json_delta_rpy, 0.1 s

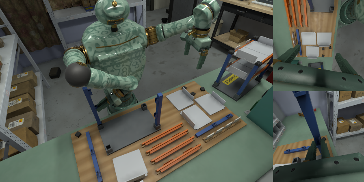R 324 -229 201, -1 -91 -42, -100 1 0, 15. L 439 250 407, -1 -1 -100, -98 22 1, 110. Base. Camera 860 -243 813, -64 29 -71, 45 89 -5

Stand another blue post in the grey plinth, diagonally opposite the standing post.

{"right": {"position": {"x": -0.2, "y": 0.3, "z": -4.2}, "rotation": {"roll": 0.1, "pitch": 0.0, "yaw": -0.2}, "grip": 0.00}}
